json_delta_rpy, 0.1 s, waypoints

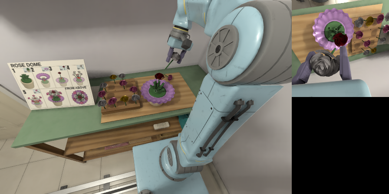R 411 -27 1119, -16 28 -95, -8 95 29, 52. Camera 15 169 1369, 62 -13 -77, -21 -98 0

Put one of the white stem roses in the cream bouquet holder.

{"arm": {"position": {"x": -16.6, "y": -28.5, "z": -70.4}, "rotation": {"roll": 1.8, "pitch": -3.0, "yaw": 24.2}, "grip": 0.62}}
